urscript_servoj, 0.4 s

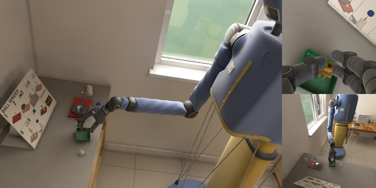R joints 9 4 -13 98 -4 -61 72, 877 -111 83, 70 11 -70, 46 -82 33, 7, tips 0 -16 177, 15 12 178, -15 16 178. Torso joints 885. Base. Camera 723 1002 1237, -11 -78 -61, -99 3 14
servoj([0.1619, 0.0702, -0.2271, 1.7135, -0.0689, -1.0627, 1.2625])
rq_move(243)
set_thumb([0.000, -0.016, 0.177])
set_index([0.015, 0.012, 0.178])
set_middle([-0.015, 0.016, 0.178])
set_torso([0.885])
set_base([0.000, 0.000, 0.0000])

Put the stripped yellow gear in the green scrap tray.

servoj([0.1612, 0.0651, -0.2243, 1.7008, -0.0743, -1.0555, 1.2609])
rq_move(246)
set_thumb([0.000, -0.015, 0.176])
set_middle([-0.015, 0.013, 0.177])
set_base([0.000, 0.000, 0.0002])
